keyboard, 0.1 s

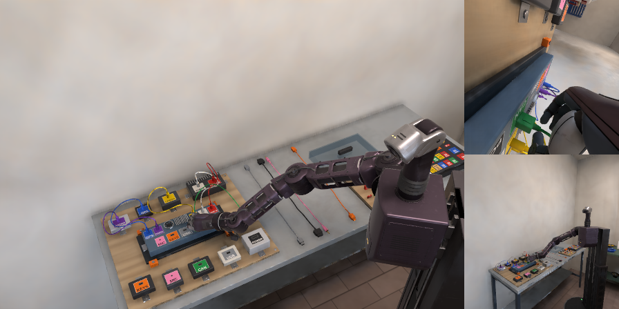R -205 1226 1056, -43 40 81, -89 -3 -46, 5, tips 14 27 91, 15 53 91, 5 36 61, -8 34 53, -18 34 47. Base. Camera 1311, -4 65 75, 100 6 0

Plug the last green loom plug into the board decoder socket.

> index 0 -2 1
